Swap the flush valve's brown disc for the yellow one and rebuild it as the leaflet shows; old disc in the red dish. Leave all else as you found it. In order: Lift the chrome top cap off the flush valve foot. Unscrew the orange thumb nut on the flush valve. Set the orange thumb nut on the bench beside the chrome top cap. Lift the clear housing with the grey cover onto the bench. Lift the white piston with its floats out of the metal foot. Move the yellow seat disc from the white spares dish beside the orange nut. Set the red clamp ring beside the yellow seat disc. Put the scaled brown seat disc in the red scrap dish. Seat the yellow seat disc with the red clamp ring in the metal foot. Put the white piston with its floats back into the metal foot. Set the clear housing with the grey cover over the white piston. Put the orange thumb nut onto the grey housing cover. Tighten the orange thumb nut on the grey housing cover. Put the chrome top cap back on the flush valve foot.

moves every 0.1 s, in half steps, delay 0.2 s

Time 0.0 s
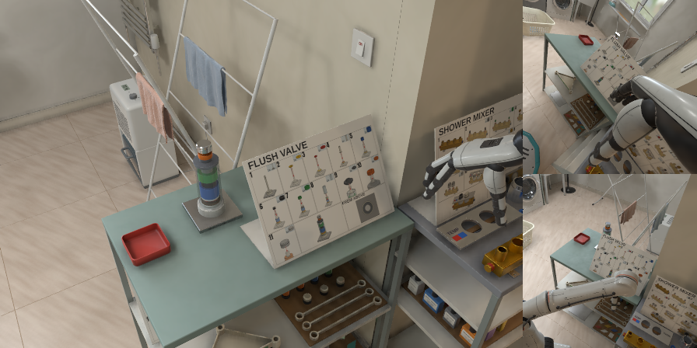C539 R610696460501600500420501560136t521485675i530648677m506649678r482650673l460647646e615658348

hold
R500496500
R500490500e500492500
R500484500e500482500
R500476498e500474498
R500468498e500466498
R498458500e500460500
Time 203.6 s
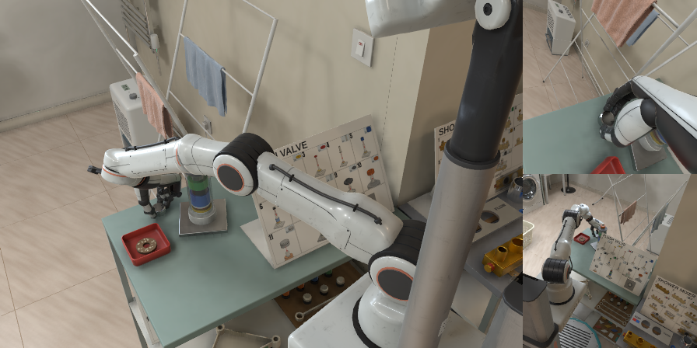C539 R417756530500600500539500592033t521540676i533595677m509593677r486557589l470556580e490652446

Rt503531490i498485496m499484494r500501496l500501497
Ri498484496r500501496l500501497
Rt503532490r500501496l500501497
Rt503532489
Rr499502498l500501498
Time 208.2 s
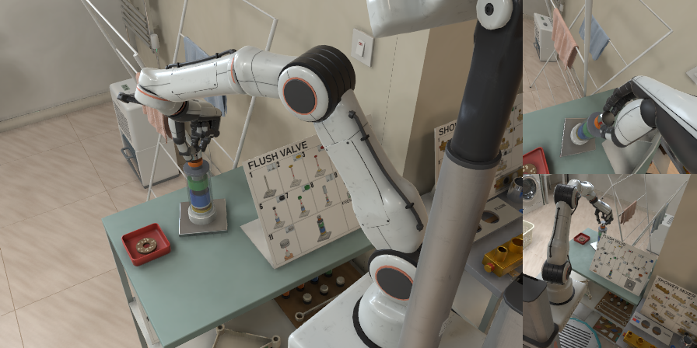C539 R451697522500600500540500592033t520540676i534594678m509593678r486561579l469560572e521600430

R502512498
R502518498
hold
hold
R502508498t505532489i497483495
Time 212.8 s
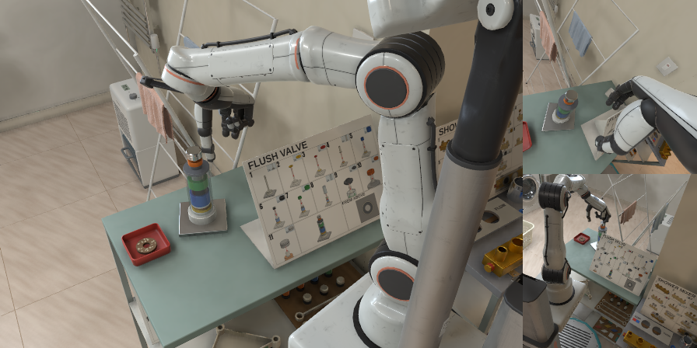C539 R473675497500600500540500592081t521515676i533617678m509617677r486557594l470555585e548585409

done
